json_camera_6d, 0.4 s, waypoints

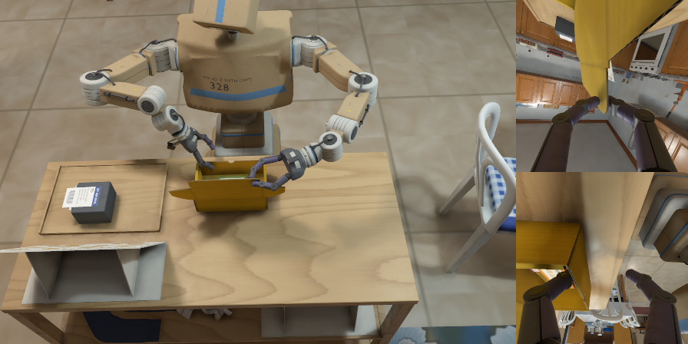R -165 -53 1605, 53 49 69, -1 -81 59, 72, tips 0 -44 146, 0 44 146. L -9 22 1288, -92 40 -5, 39 88 -28, 4, tips 0 10 146, 0 -11 147. Base. Camera 2163, -4 -59 -81
{"right": {"position": [-0.165, -0.053, 1.605], "rotation": [-0.845, 0.324, 0.426, -0.015, -0.809, 0.588], "gripper": 0.072, "thumb": [0.000, -0.044, 0.146], "index": [0.000, 0.044, 0.146]}, "left": {"position": [-0.009, 0.022, 1.288], "rotation": [0.063, 0.275, 0.959, 0.395, 0.876, -0.277], "gripper": 0.004, "thumb": [0.000, 0.010, 0.146], "index": [0.000, -0.011, 0.147]}, "base": [0.000, 0.000, 0.000]}

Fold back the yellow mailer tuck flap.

{"right": {"position": [-0.165, -0.053, 1.605], "rotation": [-0.845, 0.325, 0.424, -0.017, -0.810, 0.586], "gripper": 0.072, "thumb": [0.000, -0.045, 0.146], "index": [0.000, 0.044, 0.146]}, "left": {"position": [-0.009, 0.019, 1.289], "rotation": [0.077, 0.330, 0.941, 0.396, 0.856, -0.333], "gripper": 0.000, "thumb": [0.000, -0.015, 0.132], "index": [0.000, 0.025, 0.124]}, "base": [0.000, -0.001, 0.000]}
